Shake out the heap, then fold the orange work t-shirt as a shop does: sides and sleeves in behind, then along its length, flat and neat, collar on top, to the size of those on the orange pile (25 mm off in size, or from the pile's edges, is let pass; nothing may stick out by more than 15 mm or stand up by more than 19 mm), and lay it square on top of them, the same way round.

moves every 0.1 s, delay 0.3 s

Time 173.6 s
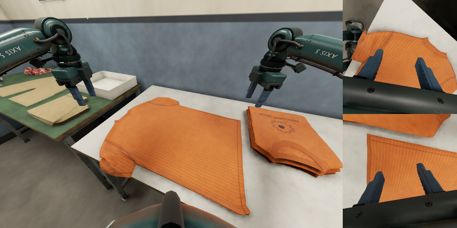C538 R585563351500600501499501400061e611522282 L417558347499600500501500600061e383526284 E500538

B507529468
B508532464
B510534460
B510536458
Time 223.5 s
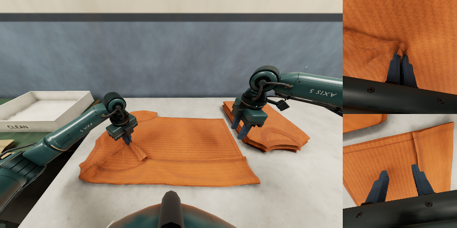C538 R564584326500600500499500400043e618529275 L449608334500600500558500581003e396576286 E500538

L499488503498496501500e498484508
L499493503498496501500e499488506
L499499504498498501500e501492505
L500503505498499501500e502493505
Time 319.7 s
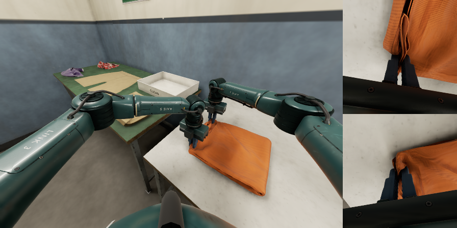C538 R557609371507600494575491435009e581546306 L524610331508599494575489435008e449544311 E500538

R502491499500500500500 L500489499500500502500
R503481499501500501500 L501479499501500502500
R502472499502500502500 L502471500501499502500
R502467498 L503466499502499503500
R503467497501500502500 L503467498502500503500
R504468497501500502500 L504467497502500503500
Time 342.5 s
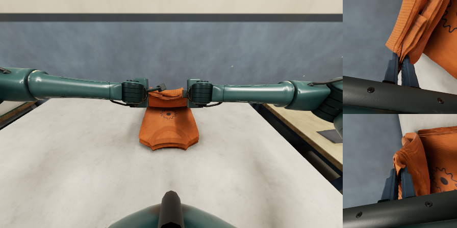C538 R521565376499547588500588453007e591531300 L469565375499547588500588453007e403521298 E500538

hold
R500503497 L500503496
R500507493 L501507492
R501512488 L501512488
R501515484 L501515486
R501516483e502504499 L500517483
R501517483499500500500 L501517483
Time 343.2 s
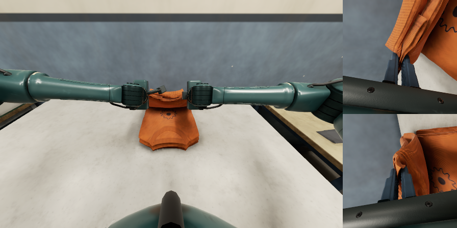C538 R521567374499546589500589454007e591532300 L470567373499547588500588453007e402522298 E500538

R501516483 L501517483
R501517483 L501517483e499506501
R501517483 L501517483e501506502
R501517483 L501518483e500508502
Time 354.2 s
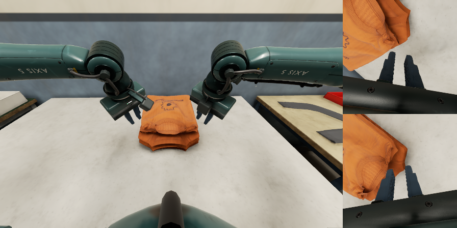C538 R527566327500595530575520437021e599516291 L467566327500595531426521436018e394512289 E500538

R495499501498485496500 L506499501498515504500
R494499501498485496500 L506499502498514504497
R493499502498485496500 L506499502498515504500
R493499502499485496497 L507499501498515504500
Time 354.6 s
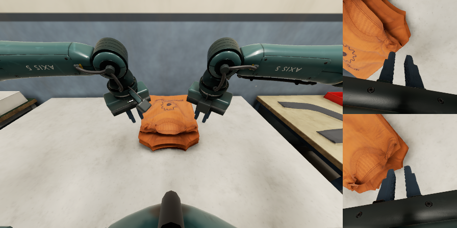C538 R525566328499596527588514454018e597516292 L469566327501596528413514453018e396512290 E500538

R493499501499485496500 L507499501498515504500e507497504
R493499501498485496500 L507499502498515504500e508496504
R493500501498485496500 L507499502498515504500
R493500501498486497500 L507500501498514504500
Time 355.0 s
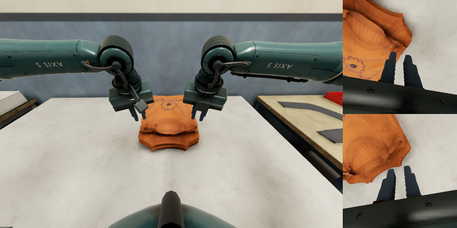C538 R522565328499597525596507474015e594516294 L472565328501597525404508472015e399513292 E500538

R494500501498488497500 L506500501498512503500
R496500501499491498500 L505499501499509502500
R497500500
L501500500500501501500
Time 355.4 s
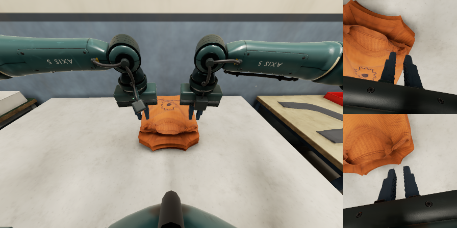C538 R519565329500598522600501495015e591516296 L475565329500598522400502493015e402512294 E500538

R500500500500500500500
hold
hold
R501500501499503501500 L498501500499497499500
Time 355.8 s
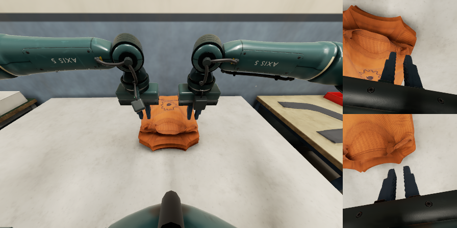C538 R518565329500598521600500501015e590516297 L476565329500598521400500499015e404512295 E500538

R502501501498507502503 L497501501498494497503
R503502503498511503500 L496502502498490496500
R503502503497514505500 L496503502497486495504
R503503504497515506500 L496503503497485494500
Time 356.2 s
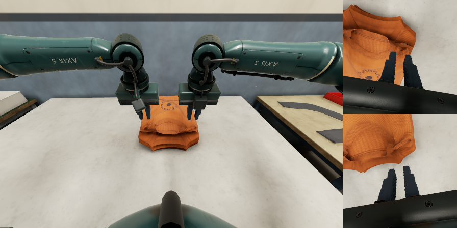C538 R518565329500598520600501498015e590516297 L475565329500598520400501496015e404512295 E500538

R503503504497515506505 L496503504497485494503
R503504504497515505500 L497504503497485494500
R502504504496515505500e502501499 L498504503497485495500
R501504505496515505500 L498504503497485495500
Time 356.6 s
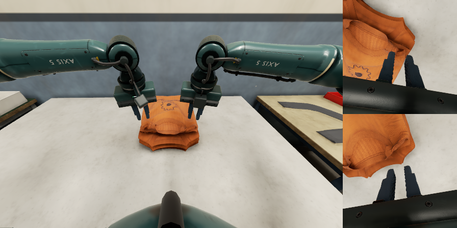C538 R519566330496599517597507479022e592518297 L473566330504599517403508477022e401514294 E500538

R501503505497515505505 L498504504497485494505
R501505504497515505500 L498505504497485494500
R501505505497515506500 L499505504497485494500e497501498
R501505505497515506500 L500505504497485495500
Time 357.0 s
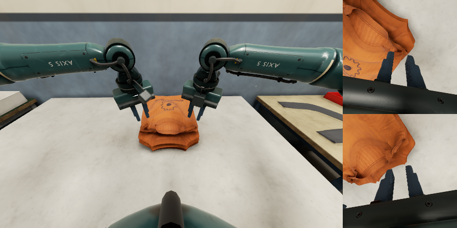C538 R520568332492599513590513458027e593519296 L472568331508599513411513457027e399516294 E500538

R501505505497515505504 L501504504497485495504
R500505504497515505500 L501504504497486494500
R500505505496515505500 L501505505496486494500
R500506505495515505500 L501505504495485495500
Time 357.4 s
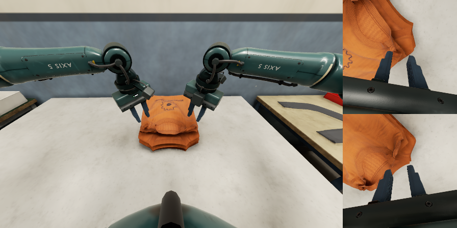C538 R521570334486598511577517439031e595521296 L472570333513598511424517438031e398517293 E500538

R499506505495515504504 L502506504495485496504
R498507505494515504500 L503506504495486496500
R497507505494514504500 L503507504494486496500
R497507505494514504500 L503507505494485495500
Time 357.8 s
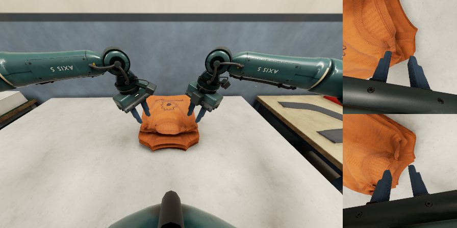C538 R521572336481598508561518423035e596523296 L473572335519598508440518422035e397519293 E500538

R496507505494515504504 L504507505494485495504
R495508505494515504500 L504507505494486496500
R494509506494514504500e496502503 L505507505494486496500
R494509506494514504500 L505507506495486496500
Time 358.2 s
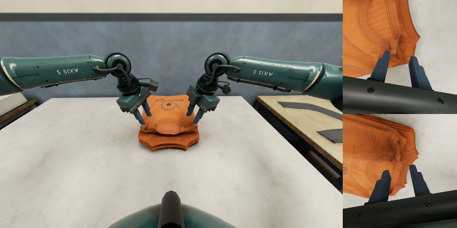C538 R520575338477597504542514410039e596526296 L474575337524597505459514410039e397521294 E500538

R493508506494515504503 L505508506495485496503
R493510506494515504500 L506509506494485496500
R493510507495514504500 L507508506494486495500
R494508506496511503500 L505506505495489496500e503500502
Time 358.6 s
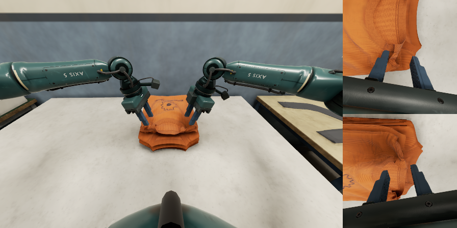C538 R517579341472596501522507403043e594527298 L476578339528596502479508403042e398523296 E500538

R496505503497508502500 L504505503497492497500e502499501
R498502502498505502500 L502502502499495499500e501501501
R499501501
hold
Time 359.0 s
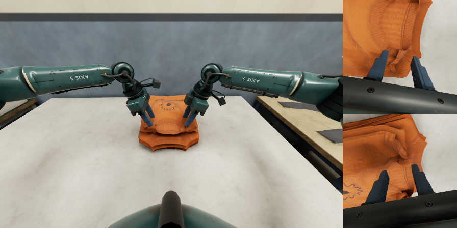C538 R515582343467594500503501400043e593530299 L478581341534594500498500400043e399525297 E500538

hold
R500503499 L500504500
R500506498 L500508501
R500511497 L500513501
R499514496 L500515501
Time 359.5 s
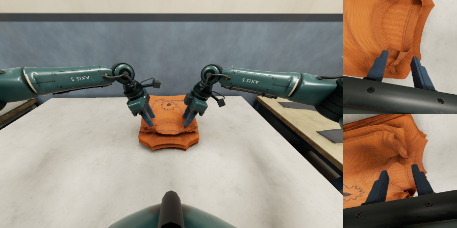C538 R514583344466594500500500400043e593531299 L479581342534594500501500400043e399526297 E500538

R499516496500499500500 L500517501
R499515496 L500516501
R500513497 L500513501
R500510498 L500510500
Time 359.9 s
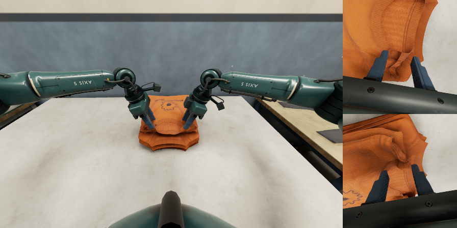C538 R514587342466594500500500400043e593532299 L479586342534594500501500400043e399528298 E500538

hold
L500502500500501500500
hold
hold
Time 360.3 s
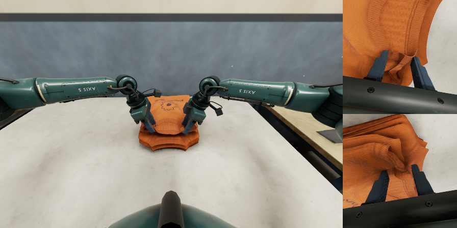C538 R514592341466594500501500400043e594535299 L479592342534594500501500400043e400530298 E500538

hold
R500500499501500500491 L500499500500500500491
R500500497 L500499498500499500500
R500500495500500500490 L500499496500499500490
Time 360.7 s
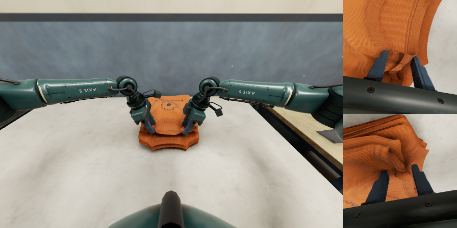C538 R514592341466594499501500400043e594535299 L479592342534594500500500400043e400531298 E500538

R500500495500500500490 L499499495500499500490
R500500494500500500490 L500500494500500500490
R500500494500500500490 L500500494500500500490
R500500494500500500491 L500500494500500500490
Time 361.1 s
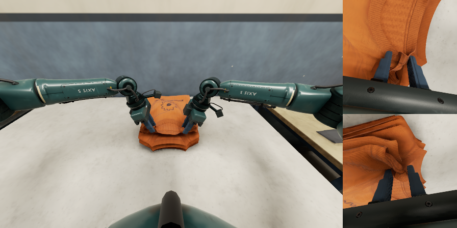C538 R514592340466594500501500400024e595535299 L479592341534594500501500400025e399530298 E500538

R500500494500500500493 L500500494500500500493
R500500494 L500500494500500500495
R500500496500500500495
hold
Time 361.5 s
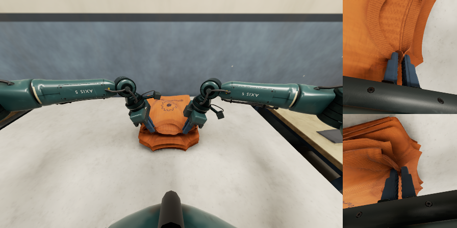C538 R514593337466594500501501400004e596535298 L479592339534594501501500400005e398530297 E500538

hold
hold
hold
hold
hold
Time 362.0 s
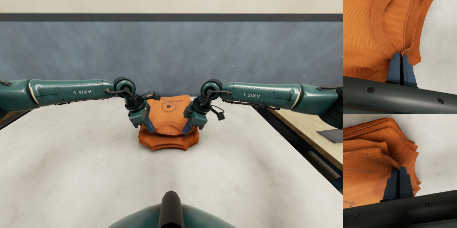C538 R514593336466594500501501400003e596535298 L479592338534594501501500400003e397530297 E500538

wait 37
R500500499502500500500 L500500499502500500500
R500500498506500500500 L500500497505500500500
R501500497509500500500 L500501496509500500500e492493493
R500500497512500500500 L500501496512501500500
R501501497513501500500 L500500496514501500500
R500501496513500500500 L500501495514500500500
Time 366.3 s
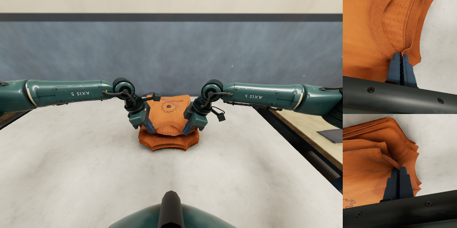C538 R514593335466594505501506400003e597534297 L479592337534594505501505400003e396530296 E500538

R500500496513500500500e508496494 L500501495513500500500
R500500496513500500500e508494494 L500501496513500500500
R500501496513500501500 L500501496513500500500
R501501497513500501500 L500501496513500500500
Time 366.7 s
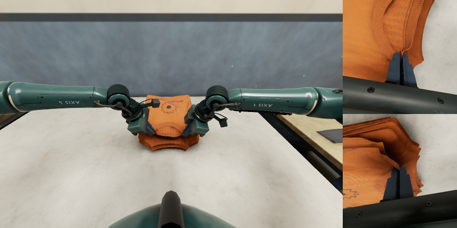C538 R514593334466591523501524403003e601533294 L478592335534591523501524403003e393527293 E500538

R501501497513500500500 L500501496513500500500
R500502497513500500500 L500502497513500500500
R500502497513500500500 L500503497513501500500
R500502497514500500500 L500503496514501501500
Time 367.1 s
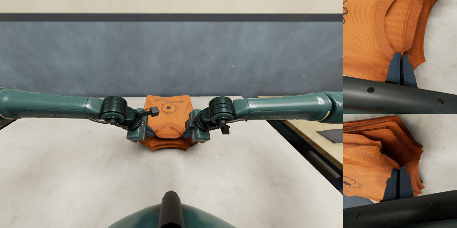C538 R514593333466585540500542409003e603532292 L478593334534585540501542409003e390527291 E500538

R500502497514500500500 L500502496514500501500e497509500
R500504497513500500500 L500503497514500500500e500510501
R500504497513500500500 L501503497513500500500
R500503497513500500500 L500504497513500500500
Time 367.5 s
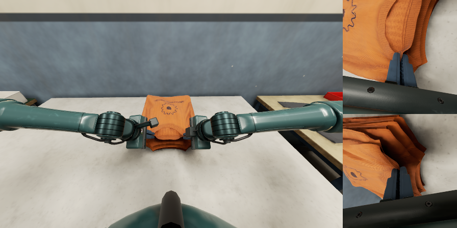C538 R514594332466576555500559419003e605535291 L478594332534576555500559419003e388531290 E500538

R500503497511499500500 L500503498511500500500
R500503498507499500500 L500502498508500500500
L500501499504500500500
R500502500501500500500
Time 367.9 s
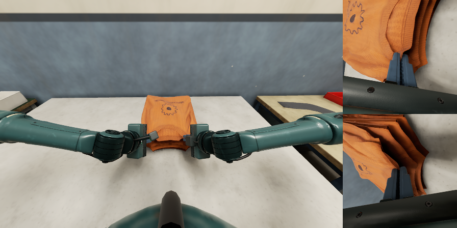C538 R514595331466564569500573432003e605541291 L478595331534564569500573432003e388536290 E500538

hold
hold
R500501500
hold
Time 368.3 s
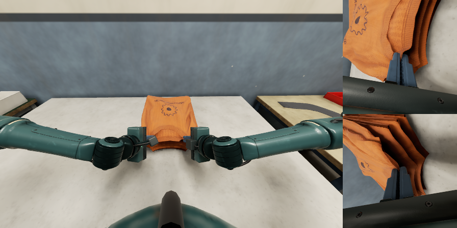C538 R514595330466560572500577436003e606544291 L478595331534561572500576435003e388539291 E500538

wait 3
R500499501500500500510 L500498501500500500507
R500497502500500500517 L500496502500500500517
R500496502 L500495502
R500497501 L500495502
R500498501
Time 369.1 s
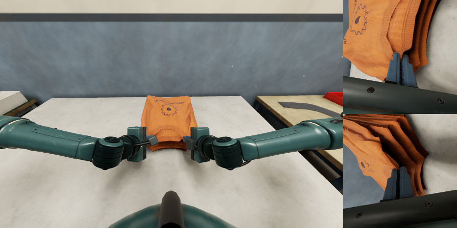C538 R514595330466560572500577436006e606544291 L478595331534561572500576435007e388539290 E500538

hold
hold
hold
R501500493498500500503e501495500 L499500493499500500500
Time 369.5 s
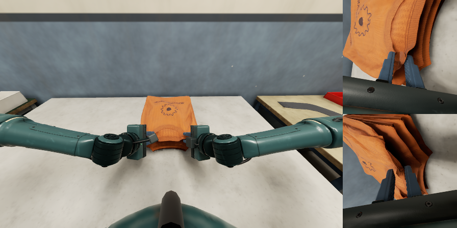C538 R514593331466560572500577436019e606543291 L478593332534561572500576435020e388538290 E500538

R503500486496500500504 L498500485497499500504
R505499479494500500500 L497498480495499500500
R506496479492500499500 L496496479493499501500
R507490485489502497500 L494491484490498502500
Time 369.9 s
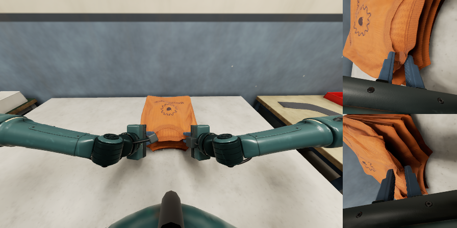C538 R514593330466561572500576435021e606542291 L478593330534561571500576435020e388538290 E500538

R508485492486503495500 L493486489487496504500e501472498
R508481496485504495500 L494481493485496505500
R507479496486503494500 L494479495485497506500
R505482496490498492500 L495482497489502507500
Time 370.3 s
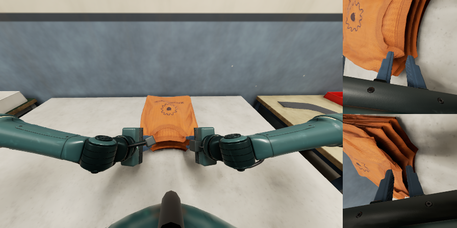C538 R516591323467569565501568427023e608538289 L476591323532568566501569428024e386535288 E500538

R503486498494493491500 L495486498493507509500
R502489500497489490500 L496488500496510511500
R502489502498488489500e495482500 L497489502498512511500
R502490503498488489500 L497490503498512511500
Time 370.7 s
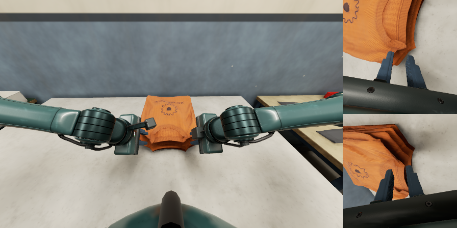C538 R519583321475582551504554416023e607528289 L474583320524582552497554416024e387523287 E500538

R503490504498488489500 L496491503498512511500
R503491504499487489500 L497491504498513511500
R503492505499487489500 L497492505498513511500
R502493505498488489500 L497492505498512511500
